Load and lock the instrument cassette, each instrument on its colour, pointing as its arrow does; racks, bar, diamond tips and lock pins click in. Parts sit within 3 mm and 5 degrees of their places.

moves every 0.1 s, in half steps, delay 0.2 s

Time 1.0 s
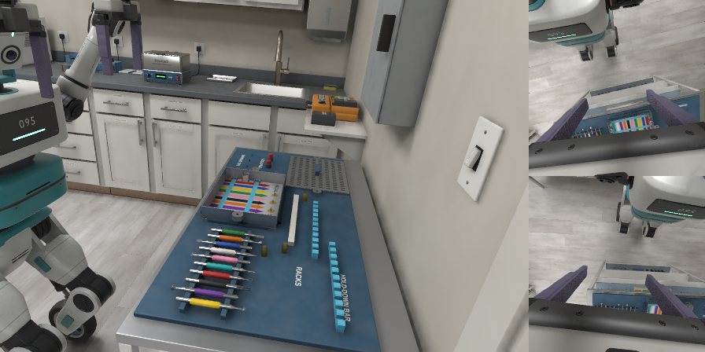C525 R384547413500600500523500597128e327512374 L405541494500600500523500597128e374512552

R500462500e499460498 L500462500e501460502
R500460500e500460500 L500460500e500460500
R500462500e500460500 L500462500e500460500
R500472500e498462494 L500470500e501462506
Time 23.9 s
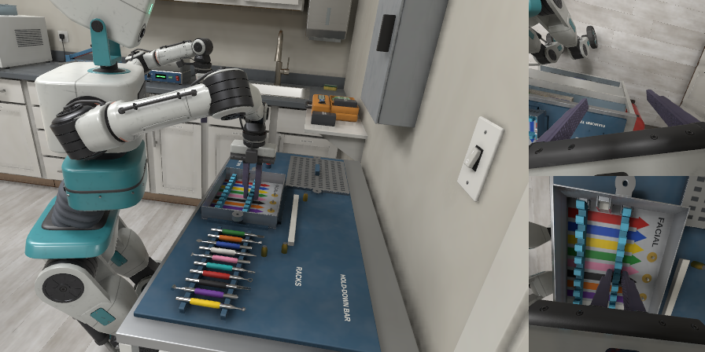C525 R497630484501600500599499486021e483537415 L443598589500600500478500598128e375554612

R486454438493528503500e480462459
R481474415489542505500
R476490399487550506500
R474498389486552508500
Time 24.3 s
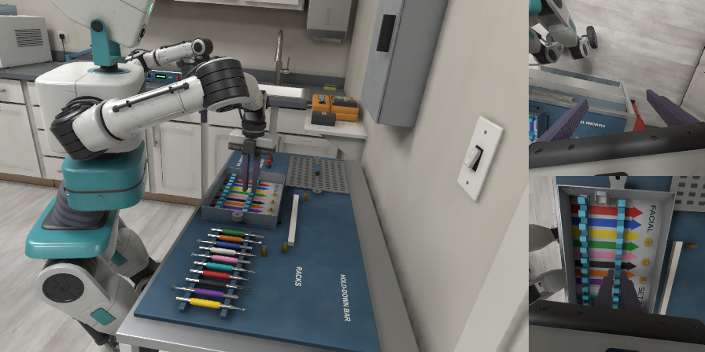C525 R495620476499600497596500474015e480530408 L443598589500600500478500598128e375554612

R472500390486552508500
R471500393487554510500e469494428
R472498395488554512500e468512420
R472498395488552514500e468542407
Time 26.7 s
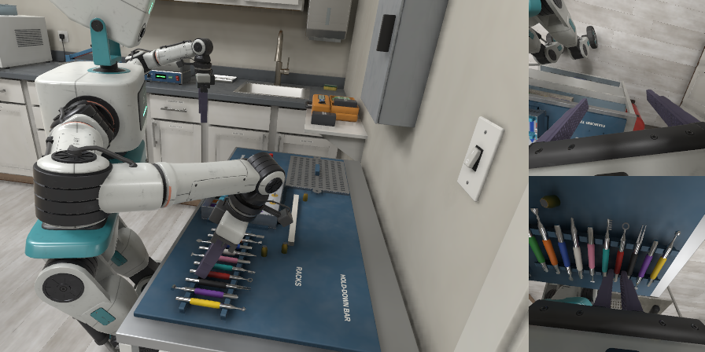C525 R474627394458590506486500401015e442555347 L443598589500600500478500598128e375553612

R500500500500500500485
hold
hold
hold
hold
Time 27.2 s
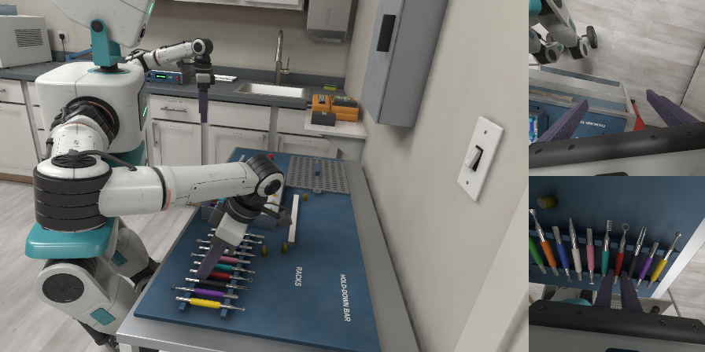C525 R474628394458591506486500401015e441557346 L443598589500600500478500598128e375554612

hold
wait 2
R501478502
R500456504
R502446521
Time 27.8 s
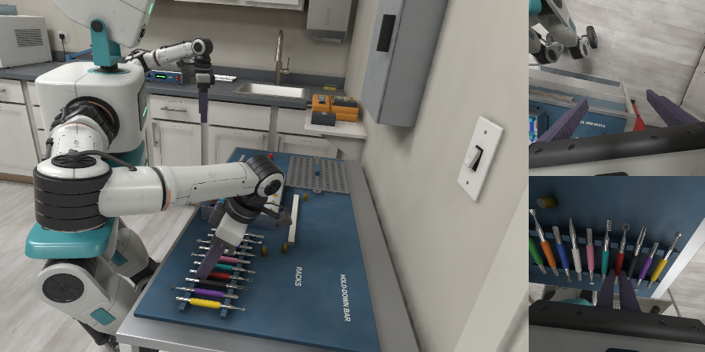C525 R474628394458591506486500401011e441557346 L443598589500600500478500598128e375554612

R503448542
R506466569
R509486592501500502500e561460539
R510496603502502504500e571458552
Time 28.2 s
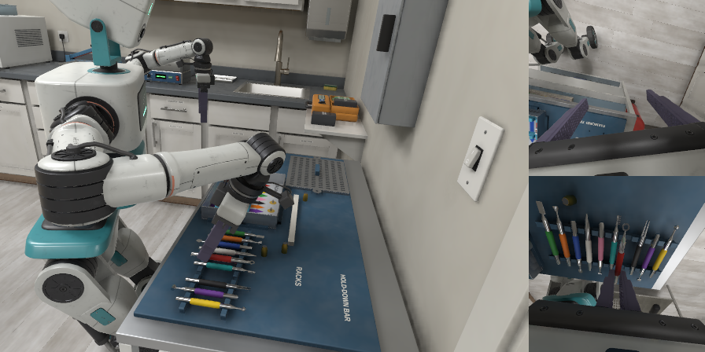C525 R474617398459591505486500401011e443554348 L443598589500600500478500598128e375554612

R510498604
R509500605
R509500607503500501500
R511498606
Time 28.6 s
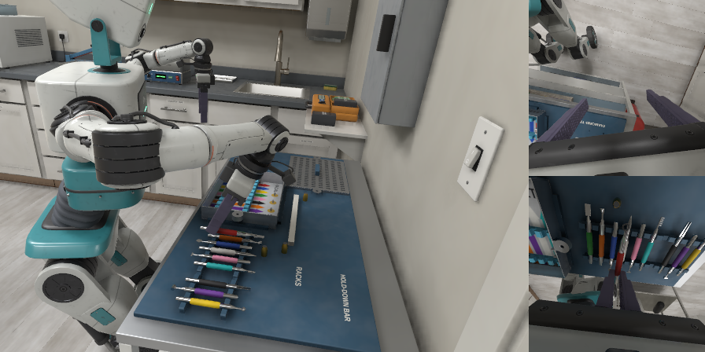C525 R476615420457590505486499401011e458546358 L443598589500600500478500598128e375553612

R511498606e556478578
R510500604e551482583
R510500604501502502500e546488587
R511500606
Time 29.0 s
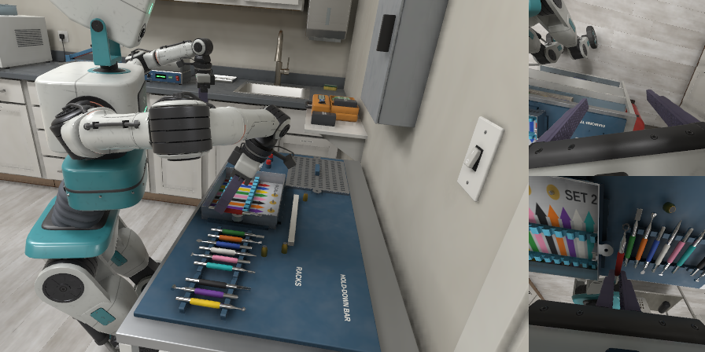C525 R478615443456590505487499401011e471541374 L443598589500600500478500598128e375553612

R511500606
R510498604503500501500
R510498604
R510500604
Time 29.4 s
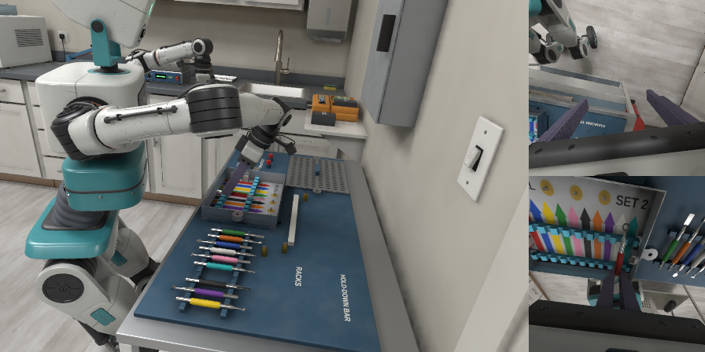C525 R480615466455589505486499401011e481539395 L443598589500600500478500598128e375554612

R509500605
R509498605
R510498603503502501500
R510500598
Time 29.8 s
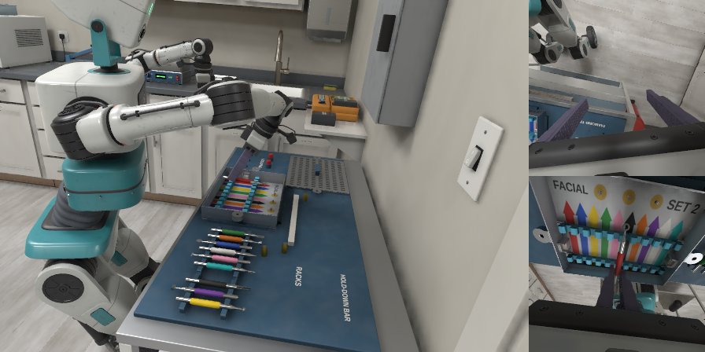C525 R481615489454589505486499401011e485542416 L443598589500600500478500598128e375554612

R510502587
R507512560500500500500
R505520531
R504514509
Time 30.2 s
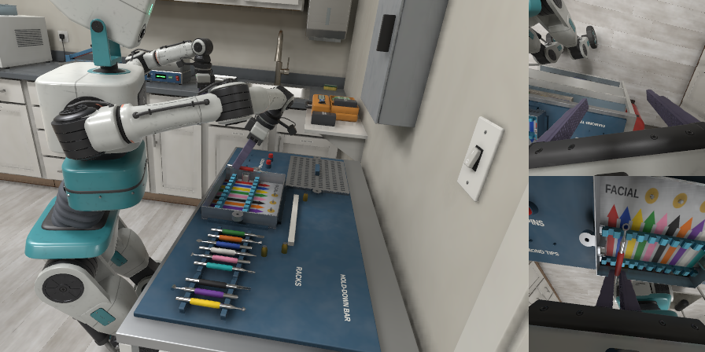C525 R483615510453588506486499401011e483546438 L443598589500600500478500598128e375554612

hold
R500500500
hold
R500502500
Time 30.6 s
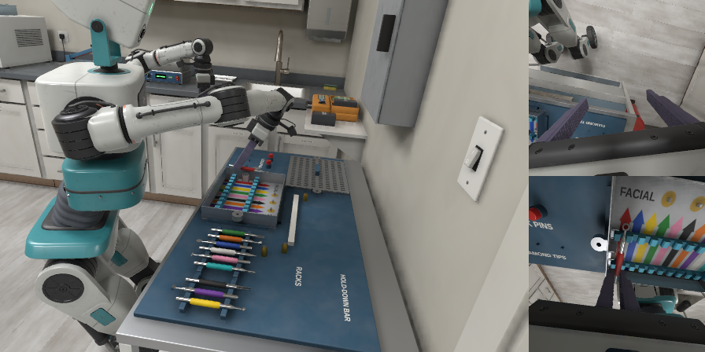C525 R484617514453588506486500401011e482549443 L443598589500600500478500598128e375554612

R500512500
R500524500
R500532500
R500534500
R500528500
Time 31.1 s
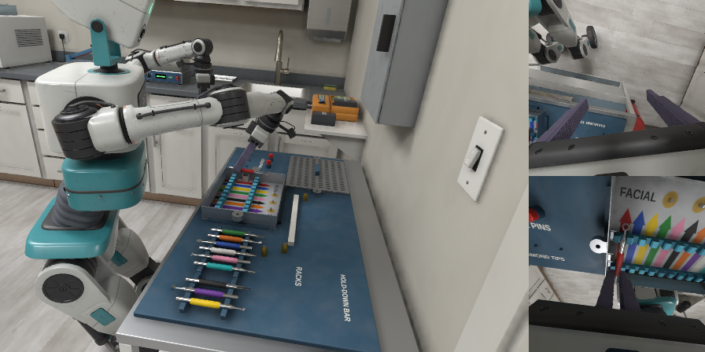C525 R483620514453588506486499401011e482550443 L443598589500600500478500598128e375554612

R500520500499500498510
R500512500499500498504
R500504500
hold
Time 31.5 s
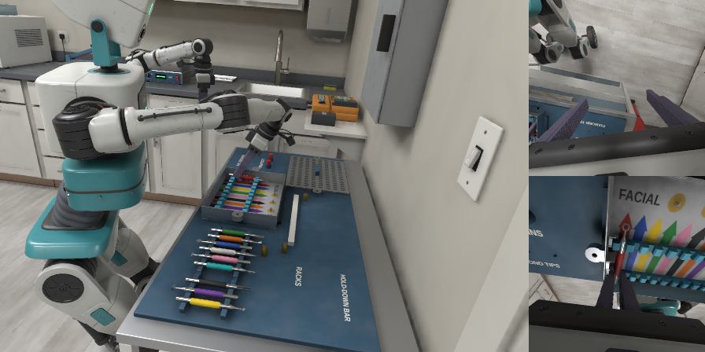C525 R484626514453588506486499401011e482553444 L443598589500600500478500598128e375554612

hold
hold
hold
hold
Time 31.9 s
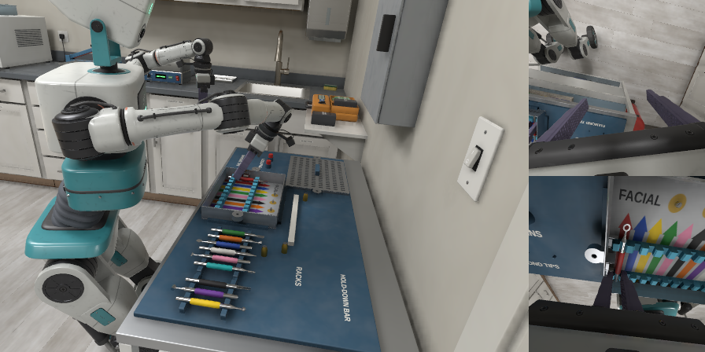C525 R484626514454588506486499401015e482554444 L443598589500600500478500598128e375554612

hold
R500482500
R500462496
R500454480501500497500e503460472
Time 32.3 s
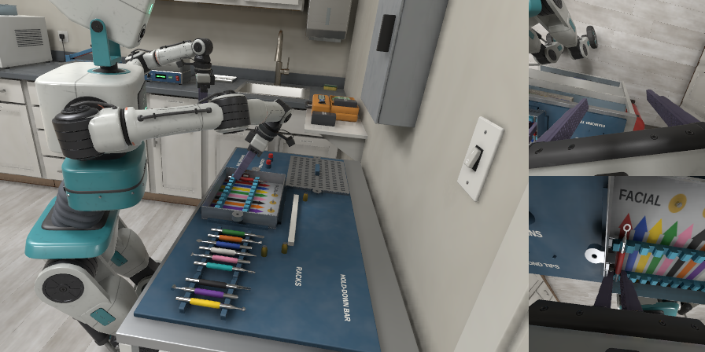C525 R484626514454588506486499401015e482554444 L443598589500600500478500598128e375554612

R500460459499500494500
R501478432498500490500
R500494410499500487500
R502500399498500486500
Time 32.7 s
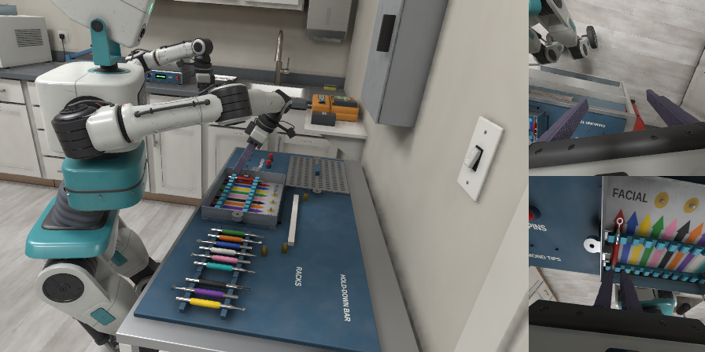C525 R484618510456590506486500401015e483546438 L443598589500600500478500598128e375553612

R501502397496500486500
R499502398496500486500
R499502398496500486500
R499500398496498486500e474474409
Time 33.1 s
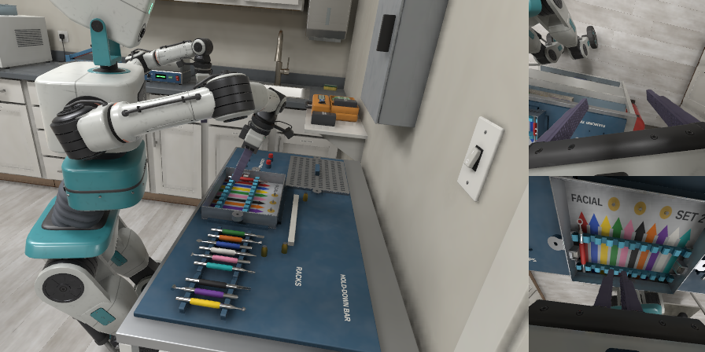C525 R484618489466594505485500401015e484538416 L443598589500600500478500598128e375554612

R501502397496498486500e468478411
R502502399496500486500e463486409
R501500397496500486500e458496409
R501500397496500486500e452500410
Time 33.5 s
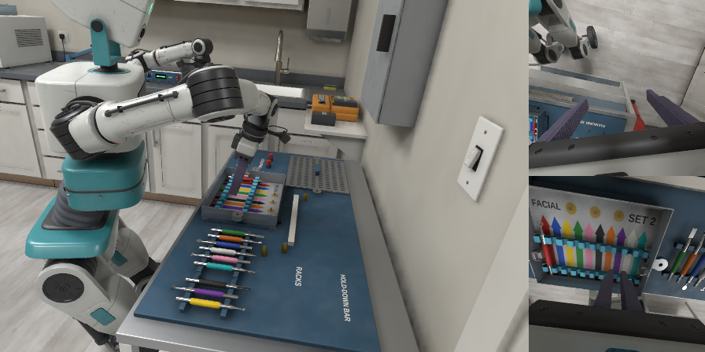C525 R484618467477597504486500401015e478533395 L443598589500600500478500598128e375554612

R501502397495500485500e447506412
R499502398495498485500e440514413
R500500400496498486500e436534412
R503500405496500486500e436550419
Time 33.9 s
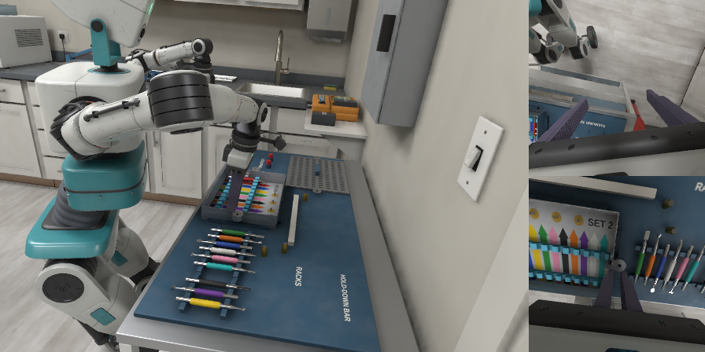C525 R485618444488599502485501401015e468533374 L443598589500600500478500598128e375554612

R502504414495500489500
R501512443497500493500
R500518470
R501514487497500499500
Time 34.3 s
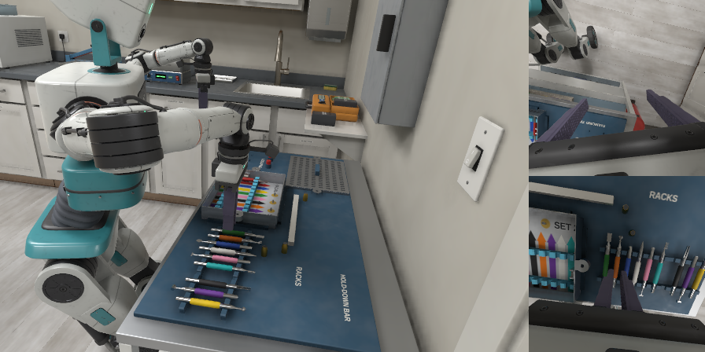C525 R485619424498600501486501401015e453542356 L443598589500600500478500598128e375554612

hold
hold
hold
R500516500
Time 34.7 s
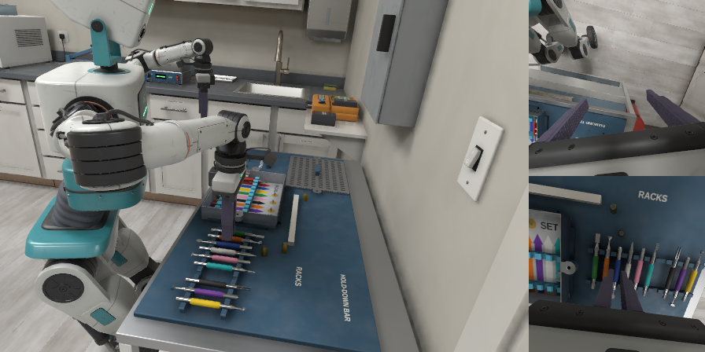C525 R485621419500600500486500401015e451546353 L443598589500600500478500598128e375554612

R502532499
R500536500e506522499
R500530500e506526499
R500518500
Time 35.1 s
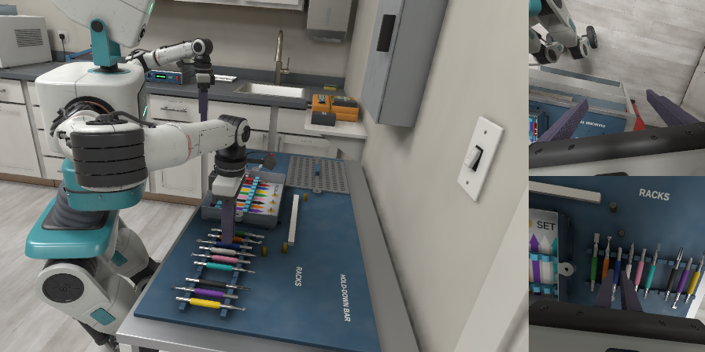C525 R485625419500600500486500401015e451546353 L443598589500600500478500598128e375554612

hold
hold
R500498500500500500485
hold
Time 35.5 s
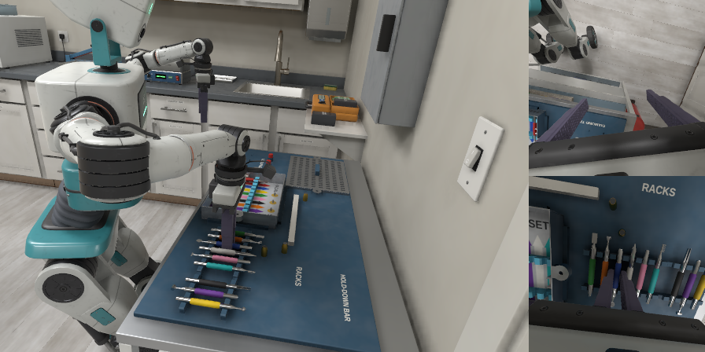C525 R485629420500600500486500401015e452550353 L443598589500600500478500598128e375554612

R500500500
hold
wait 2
R500478500
R499456503500496500500
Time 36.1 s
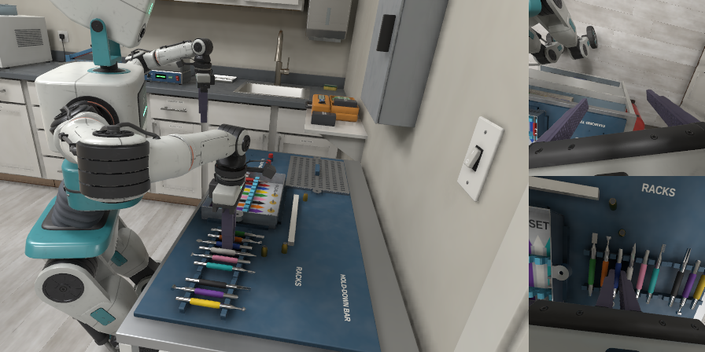C525 R485629419500600500486500401011e452550353 L443598589500600500478500598128e375554612

R501444517500484500500
R504446533500466500500
R504464555500444500500
R504484575500426500500
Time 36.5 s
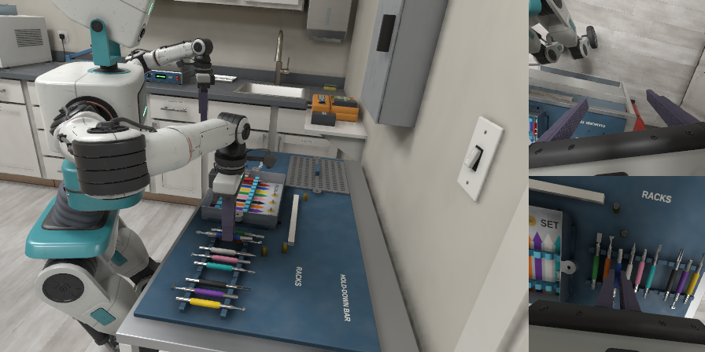C525 R485621421500600500491500400011e452547354 L443598589500600500478500598128e375554612

R505496583500416500500e558466564
R506500585500414500500
R505500583502414499500
R505500583503414501500
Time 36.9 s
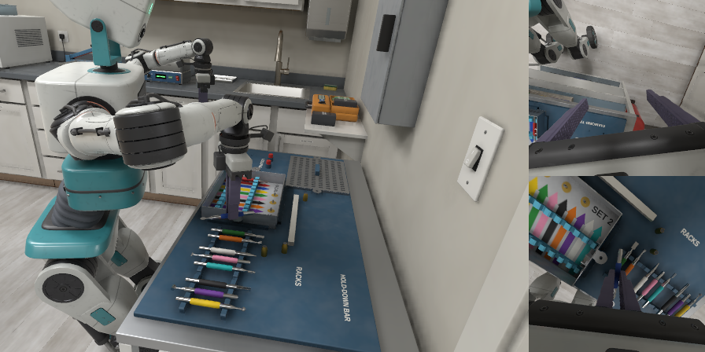C525 R486616436500600499542499409011e463540365 L443598589500600500478500598128e375554612

R505500583503412501500
R506502585500412500500e542494576
R506500585500414500500e536494578
R504500585502414499500e531502576
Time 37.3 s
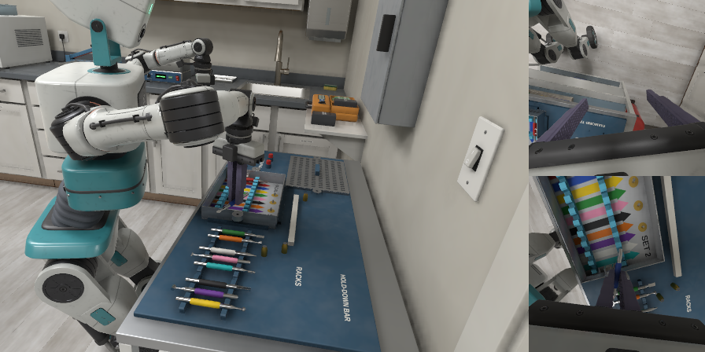C525 R487616454500600500589500454011e474538381 L443598589500600500478500598128e375554612

R505500583502414499500e527508573
R505500583502414499500e524510575
R505500583502412499500e519512579
R505500583502412499500
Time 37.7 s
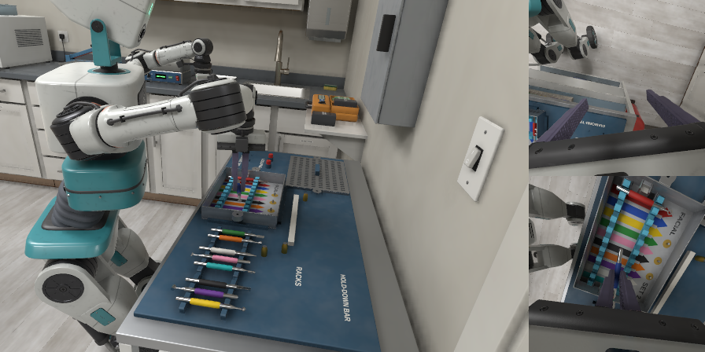C525 R488616472500600499598500518011e481538399 L443598589500600500478500598128e375554612

R505500583502414499500
R505500583500414500500
R506500580500416500500
R505502572502424499500
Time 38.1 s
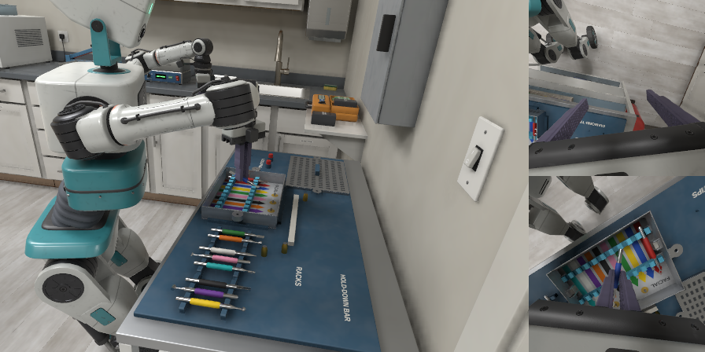C525 R489616491500600500567500574011e485542416 L443598589500600500478500598128e375554612

R502512549502446499500
R502520525501472497500
R502514510501488497500
hold
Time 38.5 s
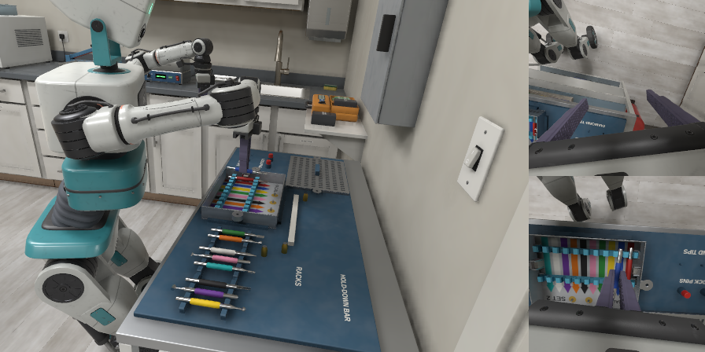C525 R490617506499600499519501598011e485546431 L443598589500600500478500598128e375554612

R500500500
hold
R500502500
R500512500
R500524500
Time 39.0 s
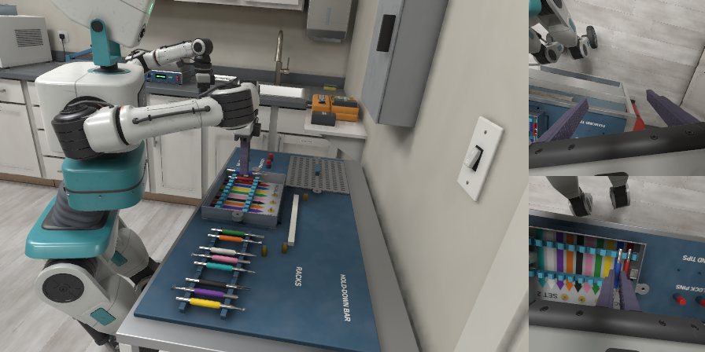C525 R490619507501600500514500599011e485547432 L443598589500600500478500598128e375554612

R500532500
R500534500
R500528500
R500520500500500500510
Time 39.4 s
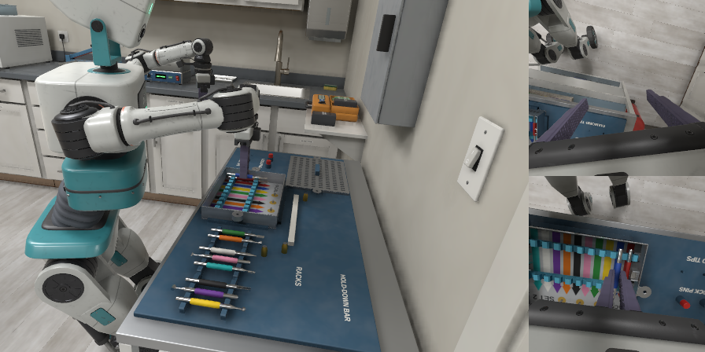C525 R490624507500600500514500599011e485549432 L443598589500600500478500598128e375554612

R500512500500500500504
hold
hold
hold
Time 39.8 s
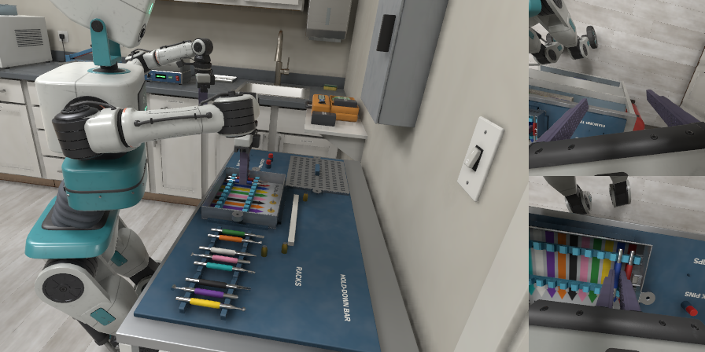C525 R490628507500600500514500599011e485552433 L443598589500600500478500598128e375554612

hold
hold
R500478500
R500456496
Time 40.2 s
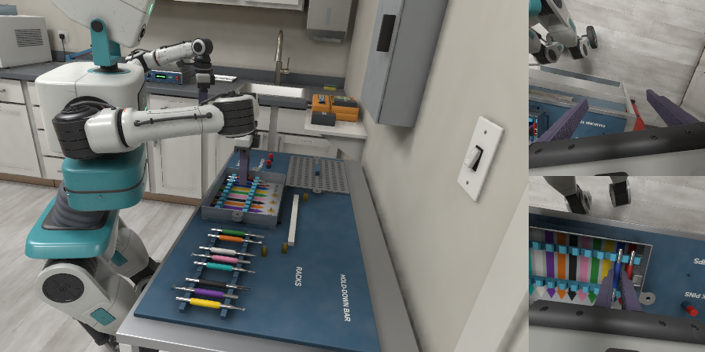C525 R490629507500600500514500599015e485552433 L443598589500600500478500598128e375554612

R499452477e499466477
R496460456
R493476429
R490492406
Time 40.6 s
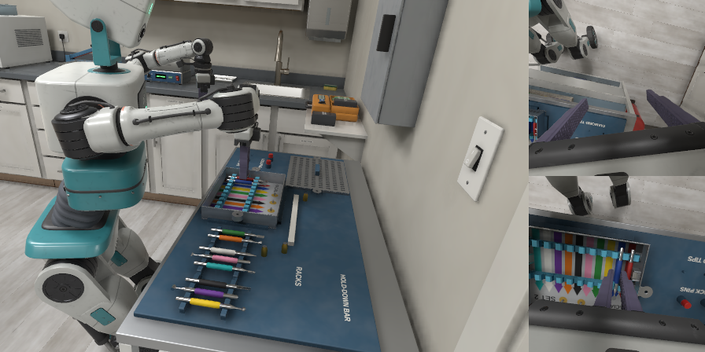C525 R490621505501600500514500599015e485547430 L443598589500600500478500598128e375554612

R490500396
R491500393
R491500393
R491502393
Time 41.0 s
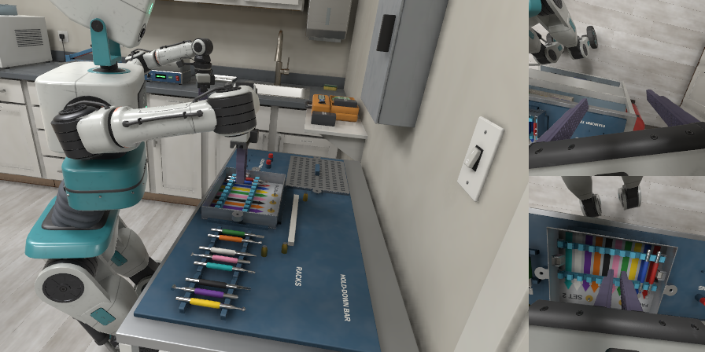C525 R488618486501600501514499599015e485545411 L443598589500600500478500598128e375554612

R491502393e465502400
R491500393e457502401
R491500393e449508402
R491500393
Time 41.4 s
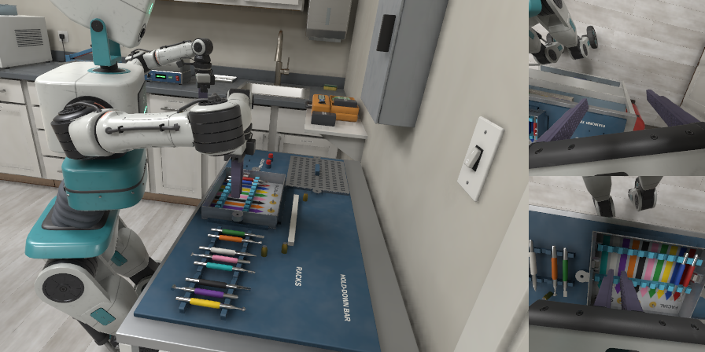C525 R486618463501600501514499599015e480546388 L443598589500600500478500598128e375554612

R489500394
R491500395
R491500395
R491500393
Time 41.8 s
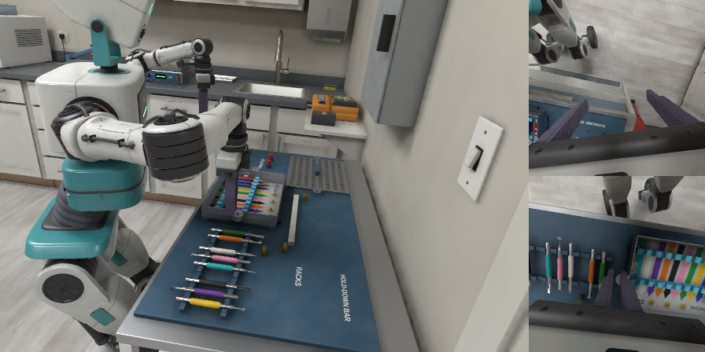C525 R484618440501600501514499599015e467549366 L443598589500600500478500598128e375554612

R491500393
R491500395
R491500395
R491500393
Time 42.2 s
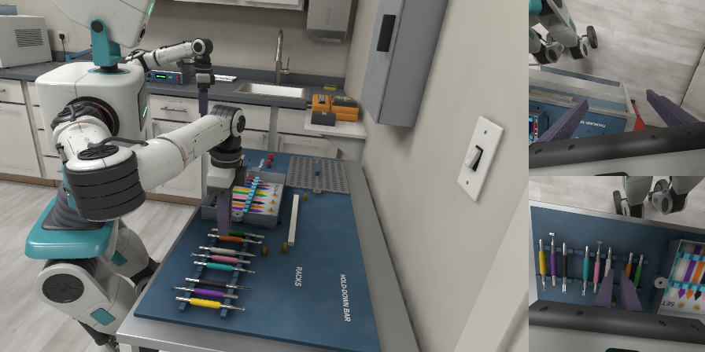C525 R482618416500600501514499599015e447556349 L443598589500600500478500598128e375554612

R489500394
R490500396
R491500399e431528493
R493502409e446524495
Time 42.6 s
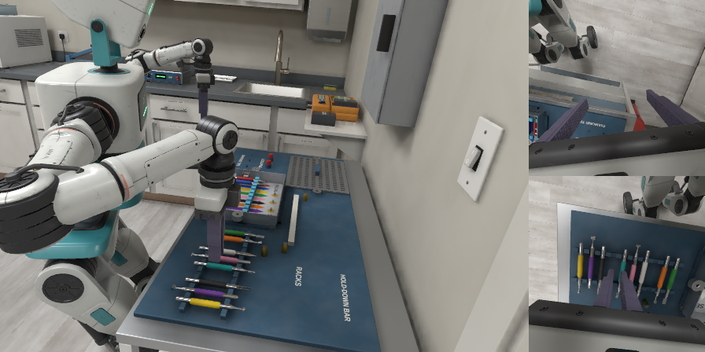C525 R480618393500600501514499599015e426563341 L443598589500600500478500598128e375554612

R495512439e462518499
R496520467
R501514487
hold
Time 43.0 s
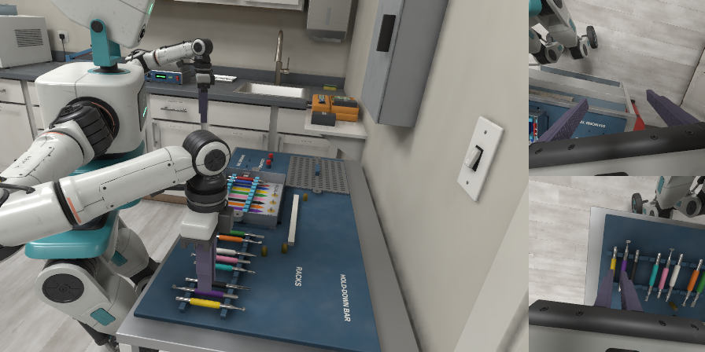C525 R479620375500600501514499599015e413568340 L443598589500600500478500598128e375554612

hold
hold
hold
R500516500
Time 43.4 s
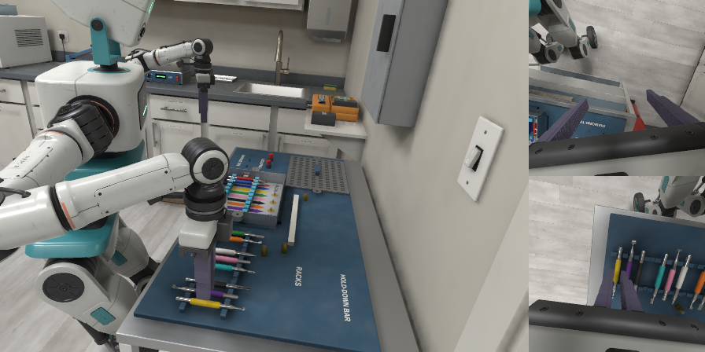C525 R479621373500600500514500599015e412568340 L443598589500600500478500598128e375553612

R498532501
R498536501
R500530500
R500516500
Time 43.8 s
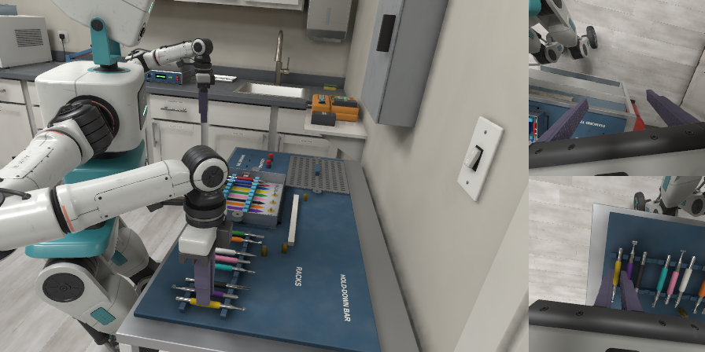C525 R478626373500600500514500599015e412568340 L443598589500600500478500598128e375553612

hold
R500500500
R500500500500500500485
hold
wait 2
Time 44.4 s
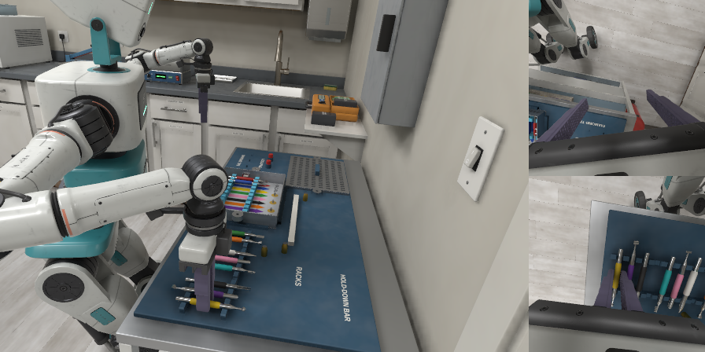C525 R478629373500600500514500599015e411568340 L443598589500600500478500598128e375553612

hold
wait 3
R501476502
R500452504
R501442523
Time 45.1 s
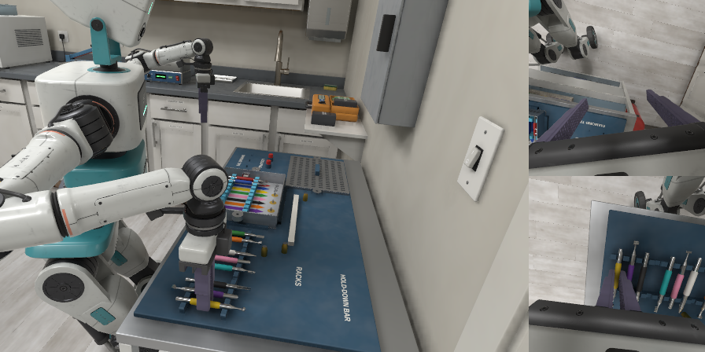C525 R478629373500600500514500599011e411568340 L443598589500600500478500598128e375553612

R505446546
R508466575
R510488598
R510498609
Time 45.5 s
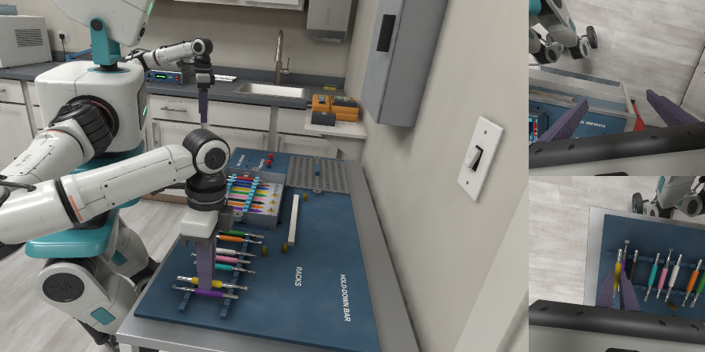C525 R479618378500600500514500599011e416566340 L443598589500600500478500598128e375553612

R509500612
R509502612
R511502611
R511500611e597464554
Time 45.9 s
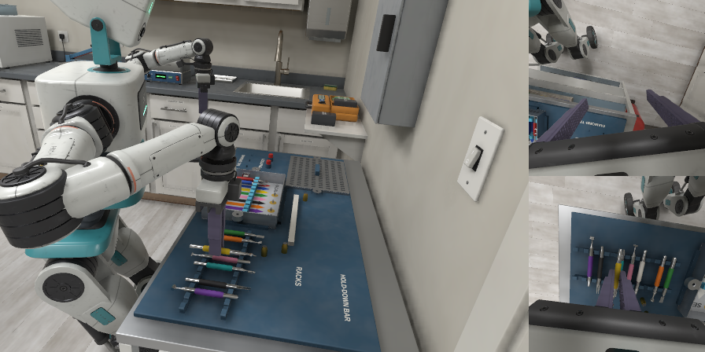C525 R481616400500600499514501599011e434559343 L443598589500600500478500598128e375553612

R511500611e593458564
R511500611e587462571
R511500611e585474581
R509498612e579480586
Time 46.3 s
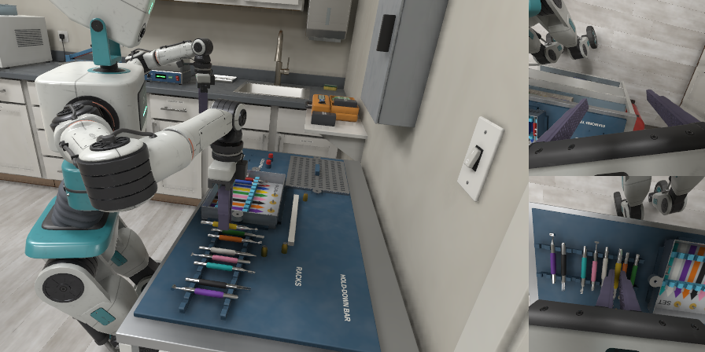C525 R483616425500600499514501599011e456551355 L443598589500600500478500598128e375554612

R511500611e569478594
R511500611
R511500611
R511500611
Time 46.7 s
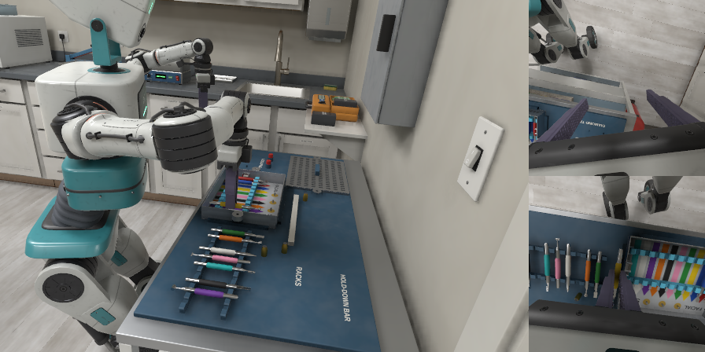C525 R485616449500600499514501599011e473546375 L443598589500600500478500598128e375553612

R511500611
R511500611e525492607
R512500608
R513498606
